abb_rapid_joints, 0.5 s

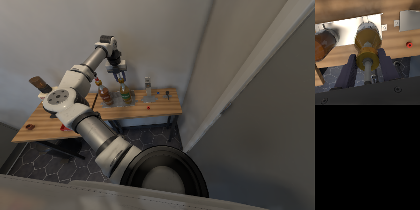R joints -66 96 86 71 86 96 158, 775 315 230, 0 0 -100, 28 -96 0, 37. Torso joints 673. Base. Camera 244 8 677, 61 7 -79, 12 -99 0
MoveAbsJ [-66.3,96.0,85.8,71.2,85.7,95.9,158.1], vmax, fine, tool0;
g_MoveTo 36.9;
Set_torso [672.9];
Set_base [0.0,0.0,0.0];

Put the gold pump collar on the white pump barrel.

MoveAbsJ [-66.2,96.0,85.9,71.1,85.7,95.8,157.2], vmax, fine, tool0;
g_MoveTo 50.6;
